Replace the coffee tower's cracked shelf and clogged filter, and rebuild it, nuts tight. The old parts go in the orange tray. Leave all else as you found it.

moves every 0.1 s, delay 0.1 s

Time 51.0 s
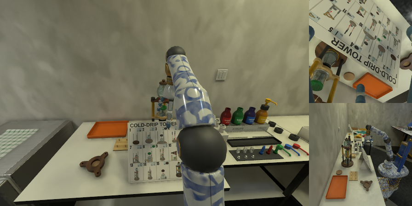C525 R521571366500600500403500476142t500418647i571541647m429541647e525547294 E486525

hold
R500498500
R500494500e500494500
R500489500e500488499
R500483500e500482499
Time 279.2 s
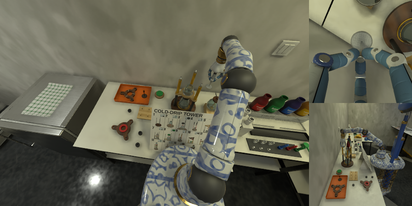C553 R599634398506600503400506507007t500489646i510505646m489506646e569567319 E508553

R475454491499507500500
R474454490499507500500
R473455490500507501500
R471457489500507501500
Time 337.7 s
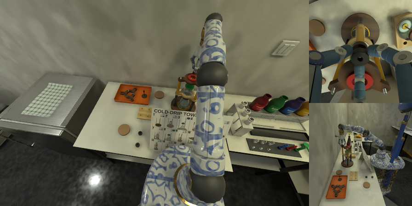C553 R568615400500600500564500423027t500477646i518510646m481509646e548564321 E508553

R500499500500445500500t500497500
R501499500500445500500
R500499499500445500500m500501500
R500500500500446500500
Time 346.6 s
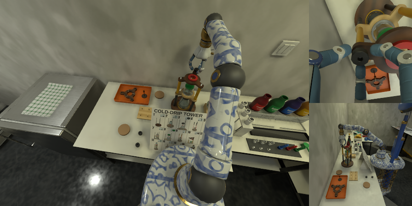C553 R568615400500600499421499439034t500475646i522513646m478513646e560564320 E508553

Rt500504500i497498500m504497500
R500499500501513500500m504497500
R500499500501538500500t500499500i497498500m501499500
R500500500500552500500t500501500i500500501m501498499
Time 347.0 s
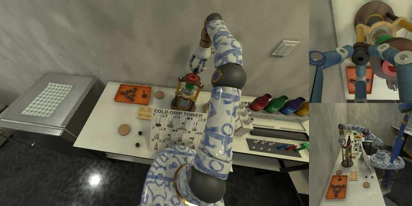C553 R567615400500600500440500420026t500480646i519511646m483511647e560564319 E508553

R501500500500556500500t500508497i492495496m509493495
R501500500500557500500t500515494i485491492m517488490
R500500499500557500500t500518492i479488488m522486487
R500499499499557500500t500516492
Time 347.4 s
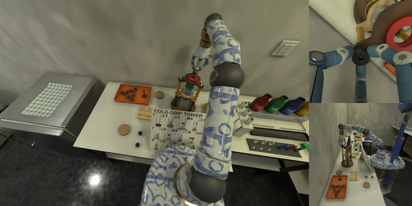C553 R568615400500600500401500486023t500481646i517510646m484510646e558563319 E508553

R500499499499556500500
R500499499500557500500m521488488
R500499499500557500500i481489488
R500499499500557500500
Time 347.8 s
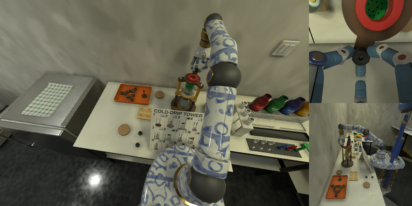C553 R568615400500600500430500571022t500481646i517510646m484510646e556563320 E508553

R500499499500556500500
R499499499500556500500
R500500500500556500500
R500500500500557500500
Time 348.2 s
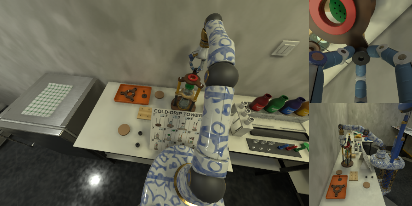C553 R568615400500600499504501600022t500481646i517510646m485510646e554563320 E508553

R500499500500556500500
R500499500500557500500
R500500500500557500500
R500500500500557500500
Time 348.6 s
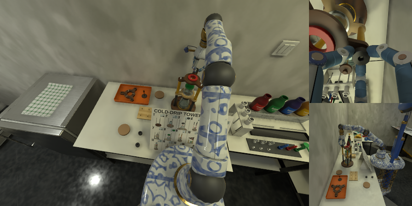C553 R568615400500600499576500565021t500481646i517509646m485509646e552563320 E508553

R500500500500556500500
R500500500500556500500
R500500500500556500500
R500500500500557500500
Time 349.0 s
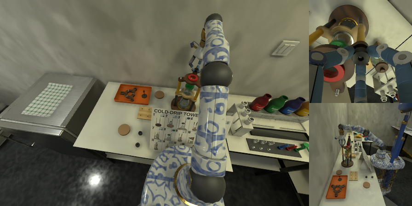C553 R568615400500600500599500489021t500481646i517509646m485509646e550563321 E508553

R501500500500557500500
R501500500500557500500
R501500500499556500500
R501500500499556499500t500516492i481490489m520489488
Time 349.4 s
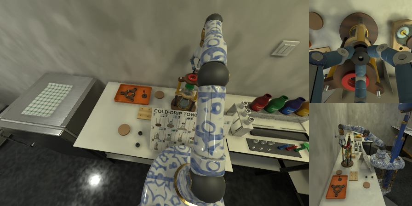C553 R567615400500600500567500426021t500481646i517509645m485509646e548563321 E508553

R501500500499555499500
R501500500500540500500
R501500500500519500500
R501499499
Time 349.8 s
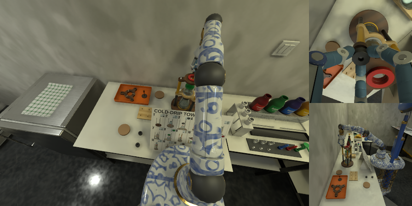C553 R567615400500600500497500400021t500481646i517509645m484509646e546565322 E508553

hold
Rt500515493i483490491m519490490
R501499499500499500500t500507497i492496496m509496496
R501499499500497500500t500499500i500501500m500500501
R501500499500481500500i501500500m499500500
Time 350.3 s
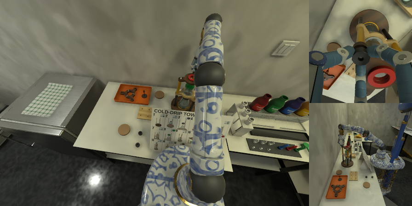C553 R567615400500600500496500400022t500481646i517510646m484510646e546565322 E508553

R501500500500460500500t500499500i501501500m499501500
R501500500500447500500t500498500i502500500m499502499
R500500500500444500500t500496500i504502500m498503499
R500499500501444500500t500497500i503501500
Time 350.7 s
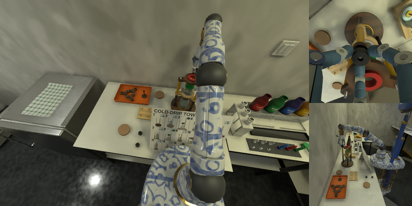C553 R568615400500600499543499410027t500479646i518511646m481510647e548565322 E508553

R500499500501443500500m497502500
R500500499500443500500t500499500i501501500
R500500500500444500500t500499500
R500500500500444500500
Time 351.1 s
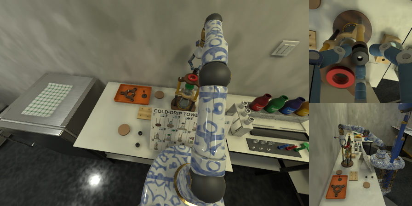C553 R568615400500600500595500470033t500476646i521512646m479513646e549563321 E508553

R500500500500444500500t500499500m499500500
R500500500500444500500
R500499500500443500500i501500500
R500499500500443500500
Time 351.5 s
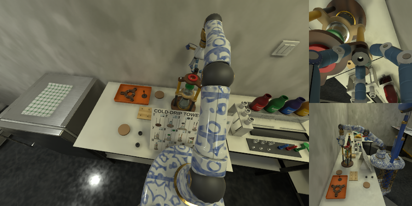C553 R568615400500600500587500549035t500475646i522513646m478513646e551563321 E508553

R500499499500443500500
R500500500500444500500
R500500500500444500500
R500500500500444500500
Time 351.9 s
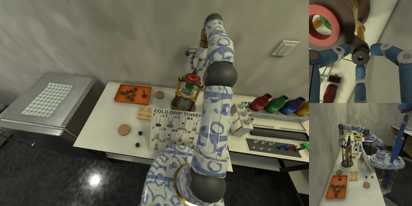C553 R567615400500600500523500597035t500474646i522513646m478513646e553563320 E508553

R500500499500443500500
R500500499500444500500
R500499500500444500500
R500499500500444500500
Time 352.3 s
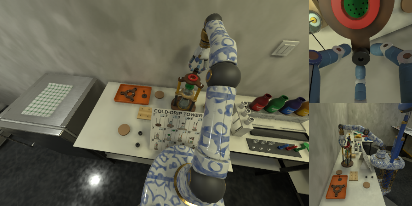C553 R568615400500600500453500588035t500474646i522513646m478513646e556563319 E508553

R500500500500444500500
R500500500500443500500
R500500500500443500500
R500500500500444500500
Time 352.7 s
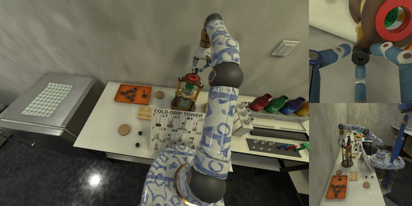C553 R567615400500600500401500516035t500474646i523513646m478513646e558563319 E508553

R500500500500444500500t500501500m501500500
R500500500500444500500t500504500i497499500m504498500
R500500500500444500500
R500499500500460500500t500504500m504498500
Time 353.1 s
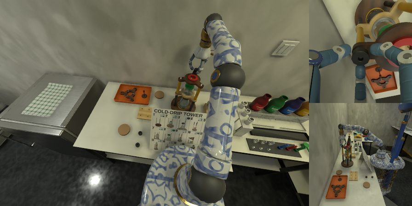C553 R567615400500600499421499438034t500475646i522512646m478512646e560564320 E508553

Rt500504500i497498500m504498500
R500500500500513500500t500504500i497498500m504498500
R500500499500538500500t500502500i497498501m500499500
R500500499500552499500t500499500i497498501m499500500
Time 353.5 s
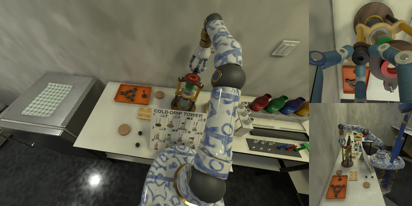C553 R567615400500600499441499419026t500480647i519511646m482511647e561565320 E508553

R501500499500556499500t500505498i495498498m506496497
R500500500500557500500t500513495i488493493m516491492
R500500500500557500500t500519491i480490488m523487487
R500500500500556500500i480491488m522486487
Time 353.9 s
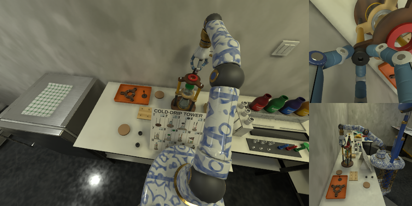C553 R568615400500600500401500485023t500481646i517508646m483511646e559564320 E508553

R499499500500556500500i479492488m520485487
R499499500500557500500
R499499500500557500500i479493488
R500499500500557500500m519484487
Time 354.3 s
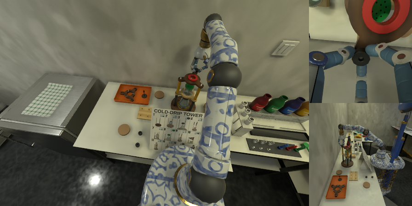C553 R568615400500600499422501562021t500482646i518507646m485511646e556563320 E508553

R500499500500556500500
R500499500500556500500
R500499500500556500500i479494489
R500499500500557500500
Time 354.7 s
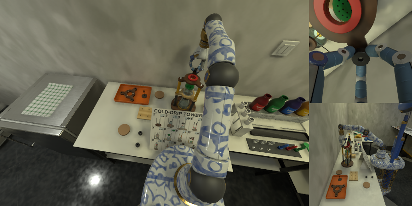C553 R567615400500600499492501600021t500482646i517507646m484510646e554563320 E508553

R501500500500557500500
R501500500500557500500
R501499500500556500500
R501499500500556500500
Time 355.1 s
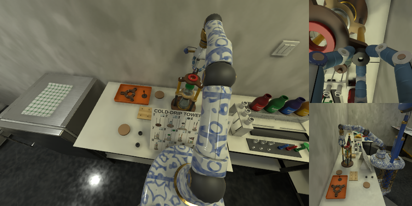C553 R567616400500600499560500580021t500482646i517508646m484510646e552563320 E508553

R501500500500557500500i478495488m519484487
R501500500500557500500
R501499499500557500500
R501499499500556499500
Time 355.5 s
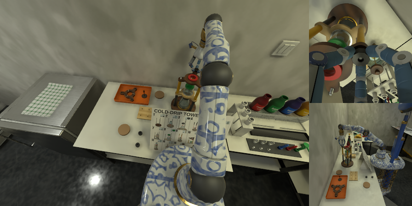C553 R567616400500600500600500500021t500482646i516509645m483510646e550564321 E508553

R501500499500556499500
R501500499500557500500
R500500499500557500500
R500500499499557500500
